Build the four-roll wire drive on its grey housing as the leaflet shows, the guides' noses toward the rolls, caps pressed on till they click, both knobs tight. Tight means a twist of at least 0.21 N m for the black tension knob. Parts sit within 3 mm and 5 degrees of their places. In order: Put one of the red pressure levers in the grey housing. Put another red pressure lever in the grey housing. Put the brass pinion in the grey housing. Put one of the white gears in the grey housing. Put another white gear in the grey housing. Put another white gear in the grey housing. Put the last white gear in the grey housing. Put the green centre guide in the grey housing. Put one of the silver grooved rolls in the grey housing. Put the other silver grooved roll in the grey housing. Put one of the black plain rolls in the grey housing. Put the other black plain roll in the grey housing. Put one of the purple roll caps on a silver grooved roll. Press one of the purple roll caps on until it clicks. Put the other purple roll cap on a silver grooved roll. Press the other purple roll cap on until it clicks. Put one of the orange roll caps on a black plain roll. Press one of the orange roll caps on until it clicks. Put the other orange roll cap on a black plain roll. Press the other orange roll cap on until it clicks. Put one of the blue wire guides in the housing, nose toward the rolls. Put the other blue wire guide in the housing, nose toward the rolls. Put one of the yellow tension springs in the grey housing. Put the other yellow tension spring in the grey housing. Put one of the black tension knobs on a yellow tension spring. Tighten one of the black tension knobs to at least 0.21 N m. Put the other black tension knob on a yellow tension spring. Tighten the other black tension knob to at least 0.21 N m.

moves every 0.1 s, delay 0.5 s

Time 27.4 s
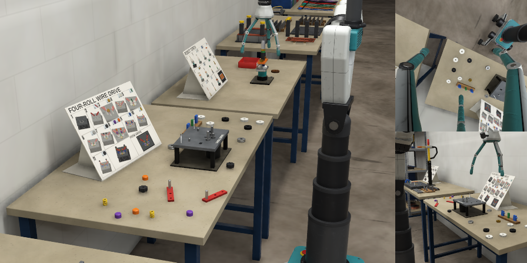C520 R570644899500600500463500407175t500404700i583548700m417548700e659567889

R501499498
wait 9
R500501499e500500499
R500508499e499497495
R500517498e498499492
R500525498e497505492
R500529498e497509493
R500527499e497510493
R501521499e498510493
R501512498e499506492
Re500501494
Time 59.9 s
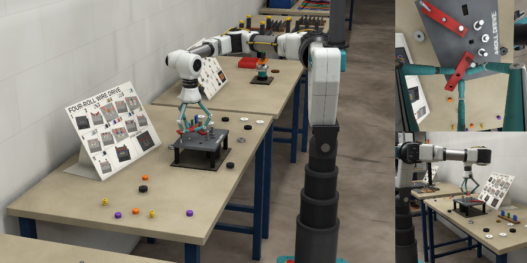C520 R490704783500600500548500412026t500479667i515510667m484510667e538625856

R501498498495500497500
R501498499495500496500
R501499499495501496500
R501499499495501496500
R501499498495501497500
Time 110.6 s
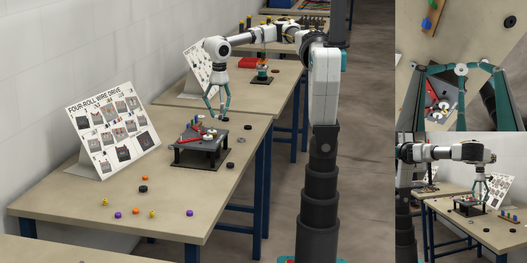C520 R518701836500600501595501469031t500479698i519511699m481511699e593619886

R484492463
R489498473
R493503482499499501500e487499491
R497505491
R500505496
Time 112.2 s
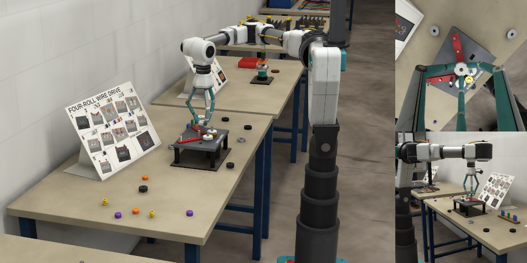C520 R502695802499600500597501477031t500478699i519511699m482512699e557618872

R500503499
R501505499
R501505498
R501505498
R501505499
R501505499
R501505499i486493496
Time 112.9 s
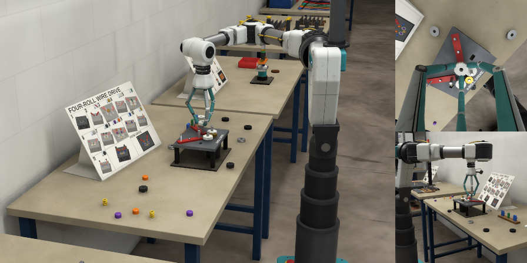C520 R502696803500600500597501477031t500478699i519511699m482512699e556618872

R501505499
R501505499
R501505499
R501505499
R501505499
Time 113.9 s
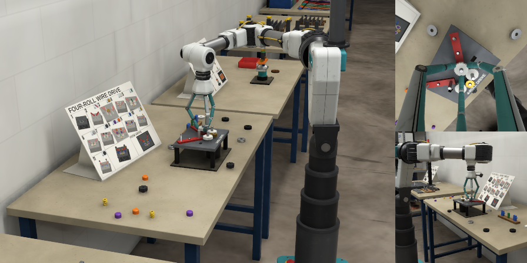C520 R502702803500600501597501477031t500478699i519511699m482512699e556620872

hold
hold
Rt500504499i493497498m507496498
R501500499t500501500i500500501m500500501
Rt500499500i501500500m499500500
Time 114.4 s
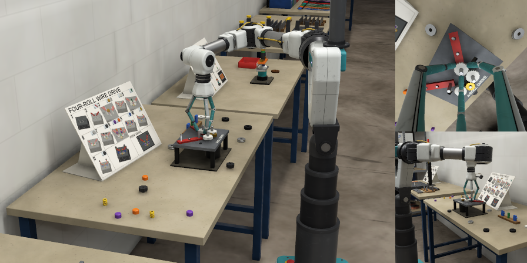C520 R502704803500600500597501477031t500478699i519511699m482511699e556622872

Rt500498500i501501500m499501500
R501499499t500498500i502501500m499501500
R501496499t500498500i502501500m498501500
R501490499t500497500i503502500m497502500
R501482499t500497500i503502500m497502500
R500471499500501500500t500497500m497501500
R500460501500502500500
R500451510500505500500i501500500
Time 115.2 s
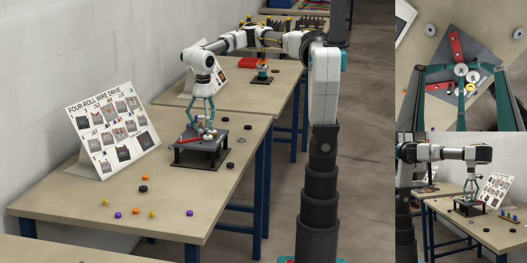C520 R502705803500600500597500477036t500475699i521513700m479513699e556622872

R501449521500508500500
R501460538500510500500e527486515
R500477551500511500500e536491519
R500493560500511499500
R500503563500511500500
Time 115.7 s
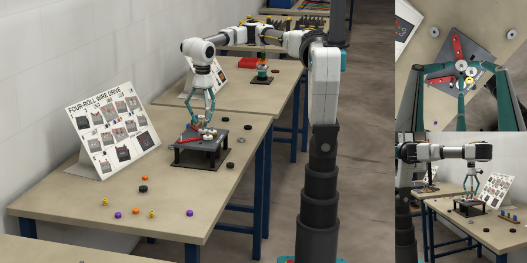C520 R502693803499600500597501475045t500471699i525515700m475514699e557619872

R500509563501511500500
R499512562501511500500
R499515561501510500500
R500517561501510500500
R500517561501511500500
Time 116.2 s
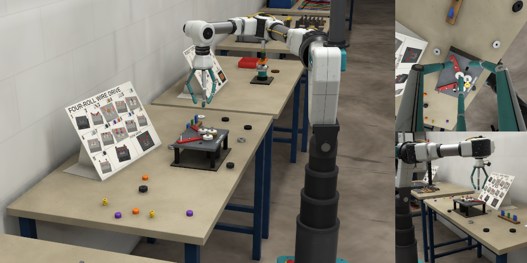C520 R502681824500600500592500460045t500471699i525515700m475514699e569613879

R500517561501511500500
R499517560500511501500
R499517560500511501500
R500517561501511501500
R500517561501511500500
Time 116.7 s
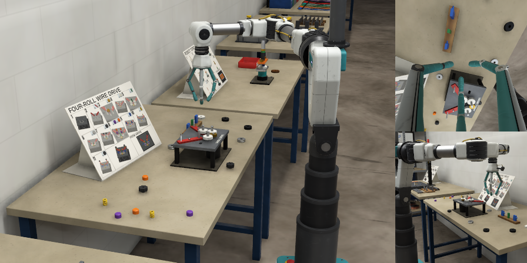C520 R501688852500600500584500446045t500471699i525515700m475514699e583616884

R500517561501510500500
R499517561501510501500e495503499
R499518560501511501500e489501498
R500519558501511501500e484504497
R500525549501510500500
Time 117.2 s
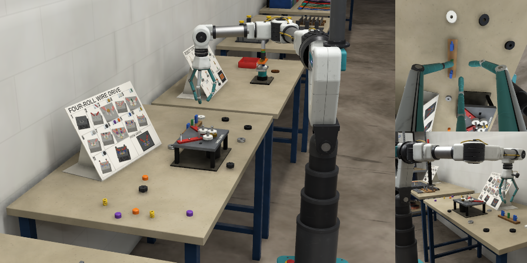C520 R501697880500600500573500432045t500471699i525515700m475514699e590619886

R501532537502509500500
R500535521502508501500
R501535510501506501500
R501529502501504501500
R502522500
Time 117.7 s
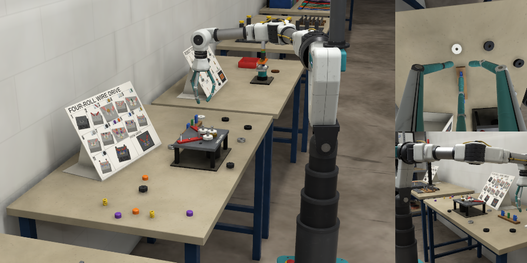C520 R500706908500600499561499421045t500471699i525515700m475514699e587620885

R501513498
R501507498
R501503498
hold
hold
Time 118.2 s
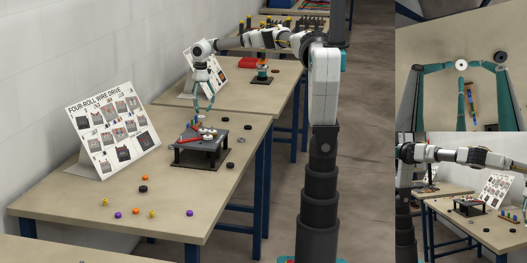C520 R500721916500600500553500415045t500471699i525515700m475514699e581625883

hold
R502502498
R502505499
R502508499
R501508499
R501506498
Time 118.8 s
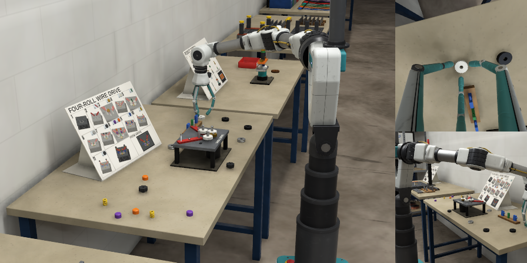C520 R500725916500600500552501415045t500471699i525515700m475514699e581627883

R501503498
hold
hold
Rt500501501i498499500m502499500
Rt500504501i496498500m504498500
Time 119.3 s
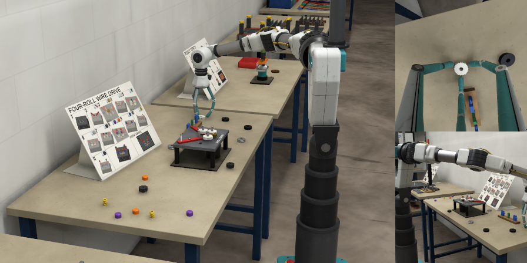C520 R500728917500600501552501415045t500471699i525515700m475514699e580628883

Rt500504500m504498500
Rt500506500i496498500m504498500
Rt500505500i496498500m504498500
Rt500505500i496497500m504498500
Rt500502499i497498499m502498499
Rt500506497i492495497m507495497
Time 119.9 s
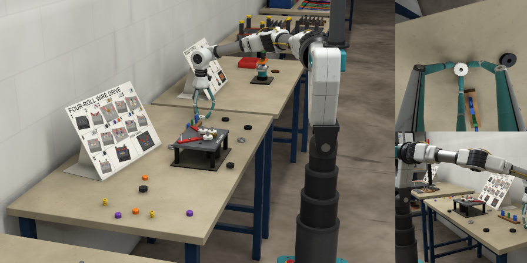C520 R500729916500600501552501415039t500474700i523513699m478513699e580628883

Rt500510496i487492495m513492495
Rt500512497i486492496m514492496
hold
R502491498t500510498m513492496
R502483497500499500500
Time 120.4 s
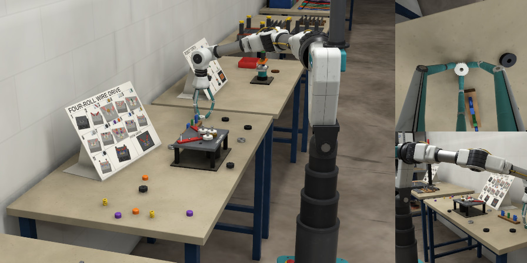C520 R500729916500600501552501415033t500478700i520512700m480512699e580628883

R501471491500497500500i486492495
R501463483500494500500
R500459468500492500500
R501460455500490500500
R501469443500489499500
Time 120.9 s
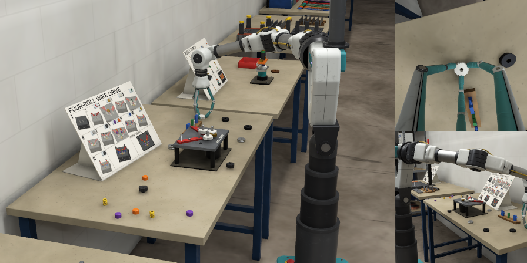C520 R500728916500600501552501415031t500479699i520512699m481512699e580628883

R500477436500489499500
R500483433499489499500
R500485432499489500500
R501486432499489500500e494495499
R500486432499489500500
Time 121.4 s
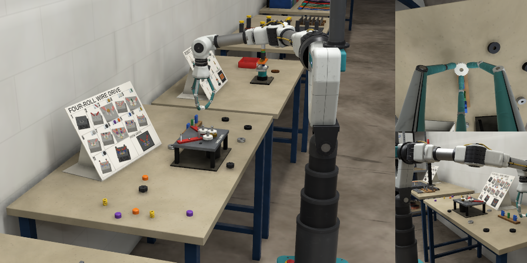C520 R500712904499600501561501421031t500479699i519512699m481511699e586623885

R500486433499489499500
R500487433499489499500
R500487433500488499500
R501486432500488500500
R501486432499489500500
